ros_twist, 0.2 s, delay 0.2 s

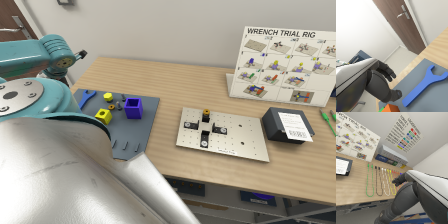R 537 -279 344, 1 1 -100, 100 0 1, 96, tips 15 -12 123, 21 106 124, 4 106 125. L 73 648 118, -2 4 -100, 61 -79 -5, 36, tips 15 -22 124, 24 -72 126, 6 -72 125. Base. Head 50 50. Camera 105 59 518, 42 49 -76, 76 -65 0

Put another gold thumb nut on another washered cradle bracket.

right_twist: {linear: {x: 0.000, y: 0.000, z: 0.000}, angular: {x: 0.00, y: 0.00, z: 0.00}}
right_gripper: {position: 0.096}
right_thumb: {thumb_x: 0.000, thumb_y: 0.000, thumb_z: 0.000}
right_index: {index_x: 0.000, index_y: 0.000, index_z: 0.000}
right_middle: {middle_x: 0.000, middle_y: 0.000, middle_z: 0.000}
left_twist: {linear: {x: -0.132, y: -0.007, z: -0.011}, angular: {x: 0.01, y: -0.01, z: 1.26}}
left_gripper: {position: 0.036}
left_thumb: {thumb_x: 0.000, thumb_y: 0.000, thumb_z: 0.000}
left_index: {index_x: 0.000, index_y: 0.000, index_z: 0.000}
left_middle: {middle_x: 0.000, middle_y: 0.000, middle_z: 0.000}
cmd_vel: {linear: {x: 0.000, y: 0.000}, angular: {z: 0.00}}
head: {pan: 0.00, tilt: 0.00}
